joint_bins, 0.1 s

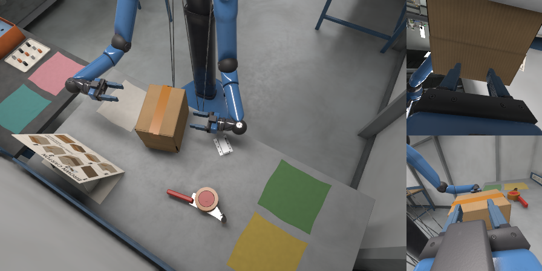R joints 14 28 68 93 -115 -83, 549 -124 279, -18 98 0, 98 18 0, 59. L joints 32 13 66 85 -111 -102, 482 220 139, 19 -98 -1, 98 19 0, 60. Torso joints 739. Base. Camera 1005 551 1239, -38 -21 -90, -39 92 -5

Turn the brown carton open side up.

128 128 129 129 128 130 161 128 128 129 129 128 129 162 123 128 128 128
